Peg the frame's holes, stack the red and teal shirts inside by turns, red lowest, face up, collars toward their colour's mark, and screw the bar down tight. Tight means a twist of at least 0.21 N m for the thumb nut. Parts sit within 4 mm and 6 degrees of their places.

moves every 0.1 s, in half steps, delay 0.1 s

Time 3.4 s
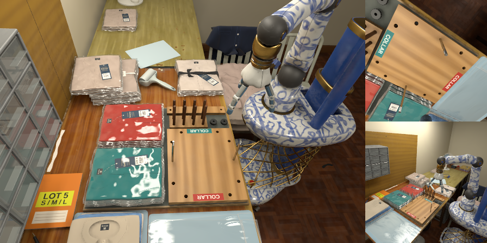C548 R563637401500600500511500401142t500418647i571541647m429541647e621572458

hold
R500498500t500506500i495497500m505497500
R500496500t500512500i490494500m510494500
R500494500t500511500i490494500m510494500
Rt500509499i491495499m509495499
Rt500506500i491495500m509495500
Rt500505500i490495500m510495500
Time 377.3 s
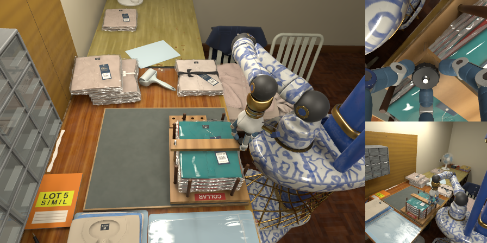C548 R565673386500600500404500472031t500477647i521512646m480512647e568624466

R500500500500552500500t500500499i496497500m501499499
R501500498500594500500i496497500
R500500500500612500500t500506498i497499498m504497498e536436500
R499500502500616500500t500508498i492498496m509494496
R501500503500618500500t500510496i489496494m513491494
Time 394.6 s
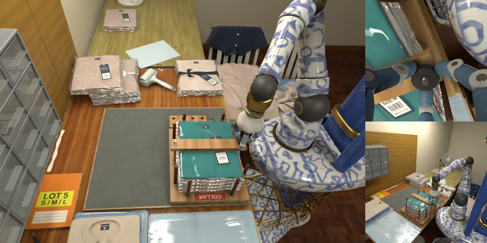C548 R566674386501600501563500422027t500479647i518510648m479512647e604573447

Rt500524485i469483476m533481477
Rt500522488i472485480m530483480
Rm529483481
hold
Ri472486481
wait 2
R501498498500506500500
R501498498500512500500
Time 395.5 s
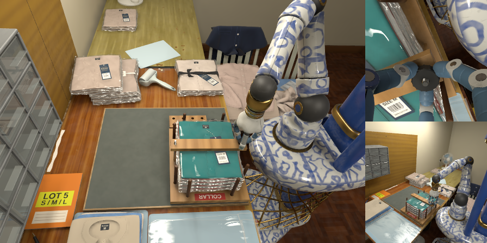C548 R566674386501600500563500422023t500481646i516508646m482511646e604573447

R500498500500516500500
R500498500500516500500t500524486i468486477m531480477
R500498500500516500500t500527484i464485473m534477473
R500498500500518500500t500529481i461484469m536475469
R500498500502518501500m535474469
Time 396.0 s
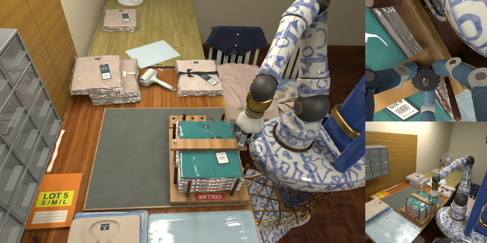C548 R566674386500600500550500414023t500481645i518506646m484513646e606572445

R500498500500516500500i460486468
R503498499500510500500m533472470
Ri458488468m532471470
hold
Ri458490469
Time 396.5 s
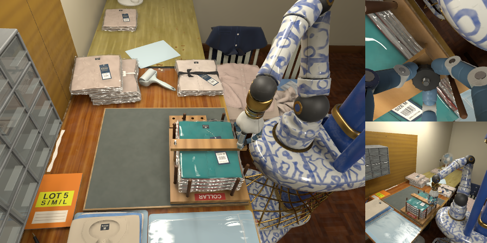C548 R566674386500600500543500410023t500481645i518505646m485514646e607570443

Rm531470469
R502498501500508500500
R502498501500514500500i457491469m531469469
R502498501500516500500
R500498500500516500500
R501498498500516500500t501528482i456493468m530467469
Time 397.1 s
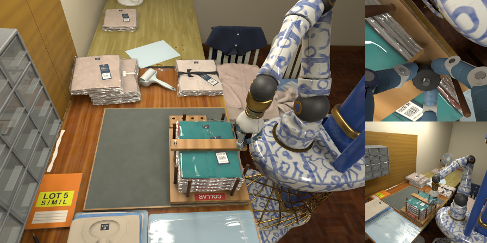C548 R566674386500600500536500407023t500481645i519504646m486515645e607570442

R503498499500516500500
R503498499500512500500t501528482i455495468m529465468
Rt501529482m528465469
R500498500
Rt501530481i460488469m528464468
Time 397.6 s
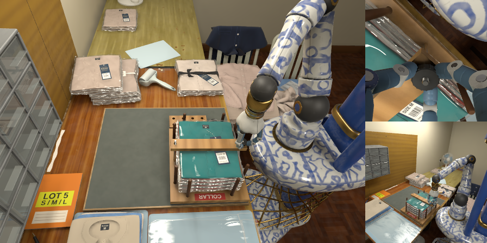C548 R566674386500600500529500404023t500480645i514512646m486514645e608569441

Rt501523487i471485480m525471476
Rt500508497i488496495m509490495
Rt500499500i500501500m499500500
R501498503t500499500i500501500m499501500
Rt500499500i500501500m498500500
Rt500498499i501501499m498500499
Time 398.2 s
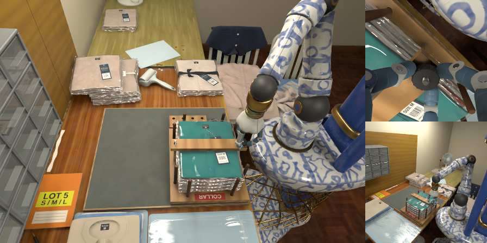C548 R566674386500600500528500404027t500478646i516513647m485517646e608569441

Rt500494500i506503500m494501500
Rt500490501i511505500m489501500
Rt500493501i510503500m489500500
Ri506501500m494499500
Ri502499500
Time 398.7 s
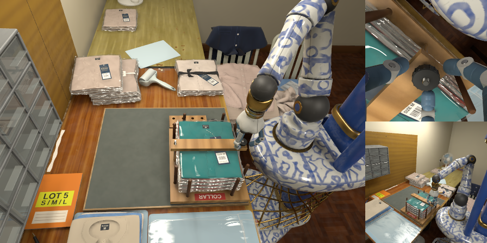C548 R566674386500600500527500404046t500469646i526517646m474517646e609569441

hold
R500496500
R500478500
R498462506500492500500
R488462534500458500500
R477470566500420500500
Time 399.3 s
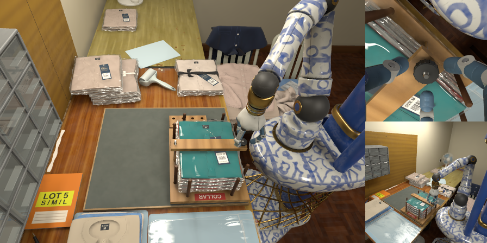C548 R566669387500600500530500405047t500469646i527516646m473517646e610570444

R471484585500400500500
R469494591502390501500m500499500
R469500591502386501500
R468502593502386501500
R468502593502386501500
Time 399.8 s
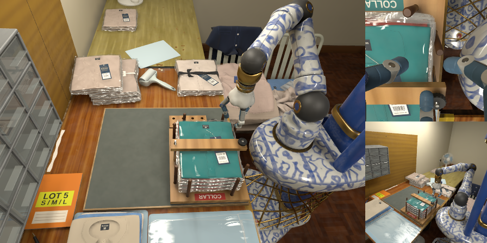C548 R559665408500600499594500465047t500469646i527516646m473516646e610594471

R468502593504388501500
R469504591504388501500e510572533
R470512587504392501500e516554522
R477544566504418501500
R486578542502448501500
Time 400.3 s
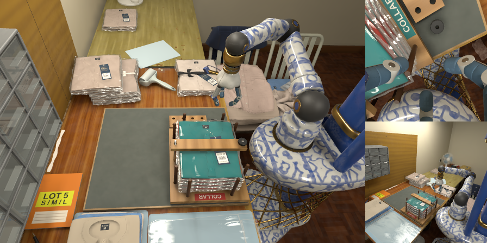C548 R551666433500600499577501563046t500469646i527516646m473516646e613617483

R494596519502474501500
R498594506e501550511
R500558500
hold
hold
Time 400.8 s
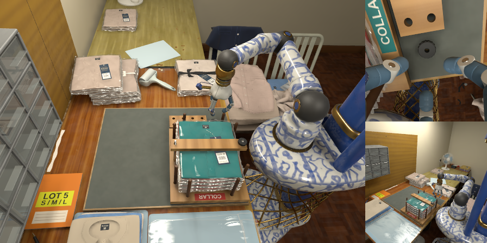C548 R549687439500600500560500580046t500469646i527516646m473516646e614631487

hold
R497530501500494500500
R497558501500488500500
R497564501500488500500e495538502
R497556501500490500500e497538503
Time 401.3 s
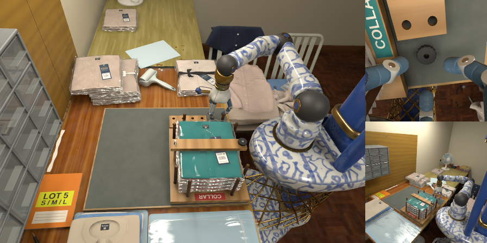C548 R549694439500600500556500583046t500469646i527516646m473516646e614633487

R498546499e496526501
R500534500e498520499
R502526501
R500520500
R500510500
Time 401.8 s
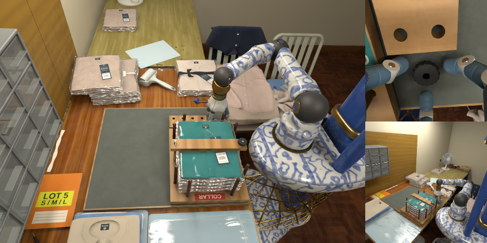C548 R548705439500600500552500585046t500469646i527516646m473516646e613641488

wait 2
R500500500
Rt500502500i498499500m501499500
Rt500504500i497498500m503498500
Rt500504500i497498500
Rt500504500i497498500m503498500
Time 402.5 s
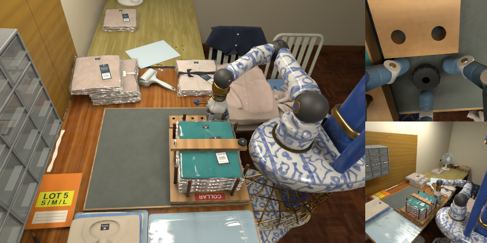C548 R548707439500600500552500585045t500470646i526516646m474515646e613641488

Rt500504500i497498500m503498500
Rt500504500i497498500
Rt500504500i497498500m503498500
Rt500504500i497498500
Rt500504500i497498500m503498500
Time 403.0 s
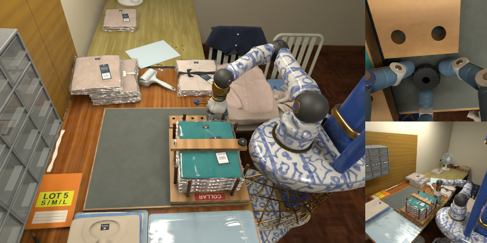C548 R548707439500600500552500585033t500476646i522513646m478513646e613641488

Rt500504500i496498500
Rt500499500i496498500m500500501
Rt500505498i494496497m506497498
Rt500511495i488492493m513493493
Rm514493493
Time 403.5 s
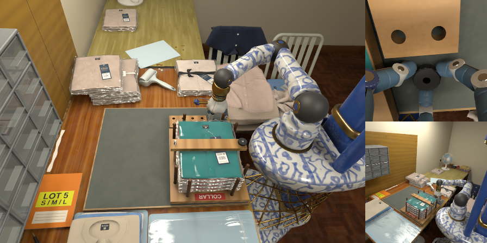C548 R548707439500600500552500585028t500479647i518511647m479512647e613641488

Rm512493494
Ri488493494
hold
Ri487493494m512493495
Rt500511495
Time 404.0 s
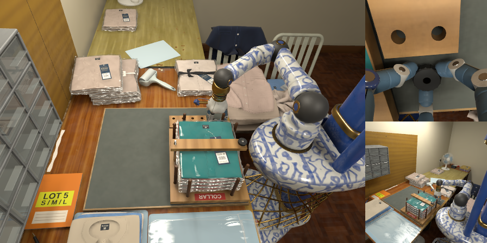C548 R548707439500600500552500585025t500480646i518510646m481511645e613641488

Ri486492493m513493494
hold
Rt500511495m514492493
R500496500
R500472500t500512495i485491492
R500444500m515492493
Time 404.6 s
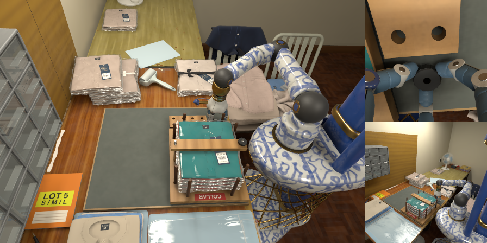C548 R548707439500600500552500585025t500481646i518510646m481511646e613641488

R498418499e499458496
R500402500t500513493i483490490m517490491e500454494
R500396500e501448492
R499396497500498500500t500513494e497450490
R492400491500488500500m517491491e493432483
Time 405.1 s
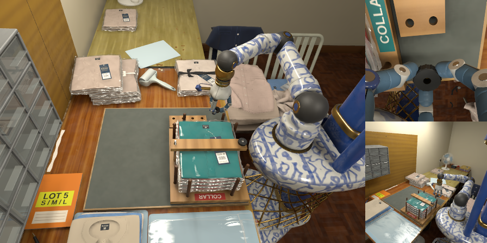C548 R548684439500600500552500585025t500481645i518511646m481511645e614629486

R483408482501474498500e482424477
R465440460501446498500
R449478440500418500500e419482476
R439498431498406499500e410488471
R440500429500402500500e407504470
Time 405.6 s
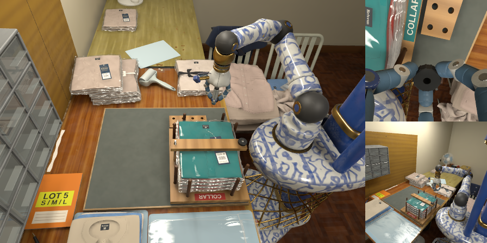C548 R541666431500600501515499599025t500481646i518510646m481510645e603616481

R442502429500402500500e406514466
R442502429500404500500e418496457
R441502431499404502500e421498452
R441502431499404502500
R441502431498402499500e428500444
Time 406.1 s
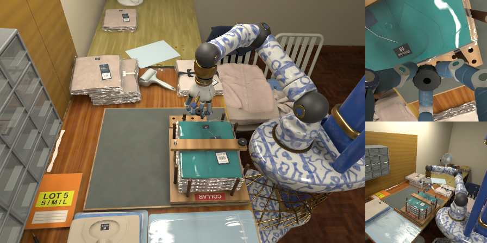C548 R524666412500600501431499572025t500481646i518510646m481510645e579616470

R442502429500402500500e437496443
R444500430499404502500e436510440
R441500431499404502500e437522438
R441502433499402502500
R446502437499408502500
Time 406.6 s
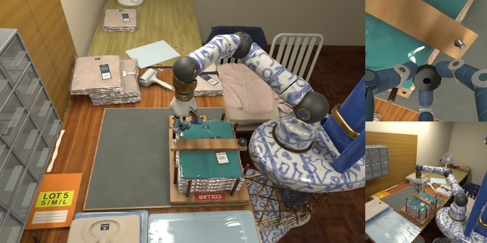C548 R509666395500600501400500497025t500481646i518510646m481510645e559619454

R467500461499444502500
hold
R499500502499498502500
hold
R500500500
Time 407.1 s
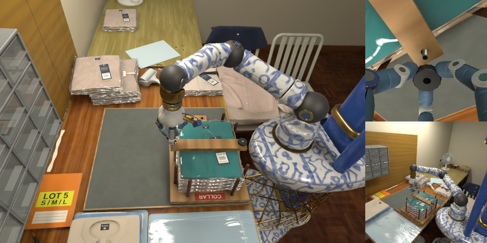C548 R500667385500600501415500447025t500481646i518510646m481510645e552621444

R504500499
R519502494
R531506490i484489491
R522512493
R507516498
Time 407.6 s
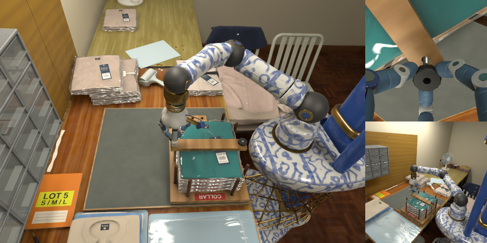C548 R503667383499600501415500447025t500481646i518510646m481510645e553621446

R500520500
R500522500
R500516500
Re497510501
hold
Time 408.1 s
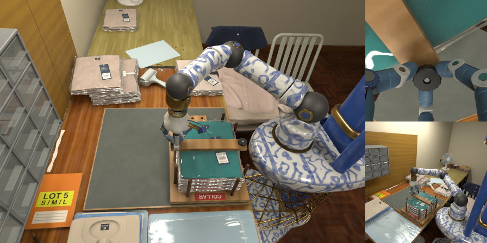C548 R504672383499600501415500447024t500481646i518510646m481510645e553623447

hold
R503500499500548500500t500512495i484491492m515492493
R501500498500596500500t500511495i486492493m514493493
R501500498500612500500t500510496i487493494m512493494e505482498
R501502498500612500500t500509497i488493495m511493495
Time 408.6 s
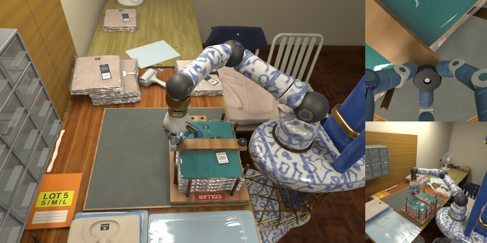C548 R504672383499600501402500480025t500481646i518510646m482511645e553621446

R501502498498614499500t500508497i489493495m510493495
R501500498500614500500e507478498
R498500499500614500500t500507497i489494495m509494496
R498502499500614500500i489494495
R500502500499614502500e510474495
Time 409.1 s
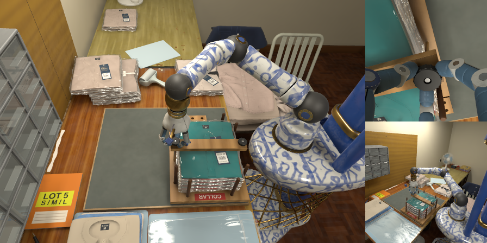C548 R504672383500600501427500569025t500481646i518510646m482511645e555615446

R500502500500614500500
R500502500500614500500m508494496
R498502499500614500500i489495495e509474492
R500500500500614500500
R499502502500612500500
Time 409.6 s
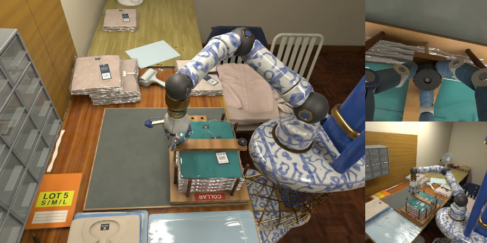C548 R504672383500600500526500596025t500481646i519510646m482511645e558607443

R500502500500614500500e511470487
R500500500500614500500
R499500502500614500500
R501502503500614500500e512470483
R501502503500614500500
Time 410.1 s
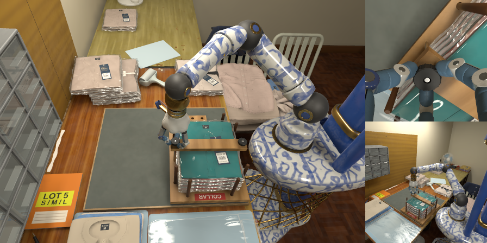C548 R504672383499600500599500512025t500480646i519510646m482511645e561598439

R502500501500614500500
R502502501500612500500
R502502501500612500500e512474477
R502500501500614500500
R502502501498614499500
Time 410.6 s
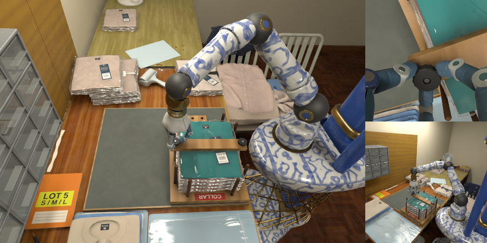C548 R504673383499600501558501418025t500480646i518510646m481511645e565590433

R502502501498614499500
R503500499501614498500e512478472
R503502499501612498500
R501502498500604500500
R500500500500566500500
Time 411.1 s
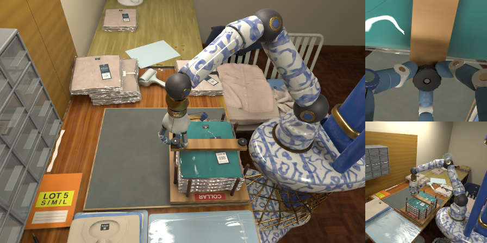C548 R504673384500600501465501406025t500480646i518510646m481511645e568583425

R500500500500524500500
hold
hold
R500502500500498500500t500506498i493497497m506495497
R500502500500496500500t500502499i497499499m502498499
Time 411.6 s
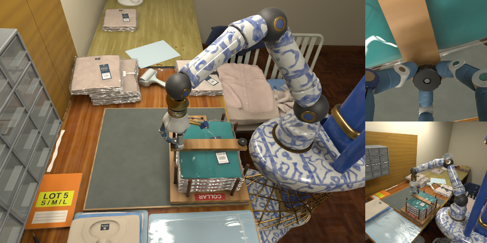C548 R504672383500600501431500427025t500480646i518510646m481511645e569581423

R500500500500494500500t500499500i501500500m500501500
R500500500500486500500t500499500i501500500m499501500
R500502500500450500500t500498500i502501500m499501500
R500500500500410500500t500498500i502501500m498501500e490520528
R502500501500390500500t500497500i502501500m498502500
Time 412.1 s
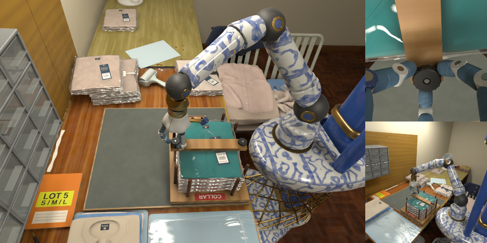C548 R504673383500600501446500416030t500479646i520512646m479512646e569582424

R501498503500386500500t500496500
R500498500500386500500i502501500m500501500
R500500500500388500500e485530533
R500500500500388500500m500500501
R499500502500388500500t500499501i501500501
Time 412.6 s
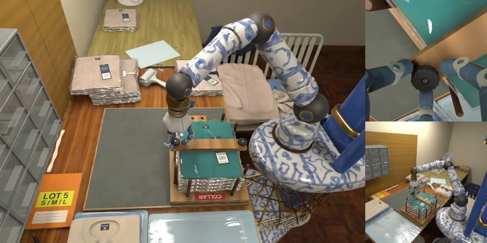C548 R504672383500600500556501417036t500474646i523513646m477513646e566589433

R498500499500388500500
R498500499500388500500t500499500e483534524
R500498500500386500500
R500498500500388500500
R500500500500388500500
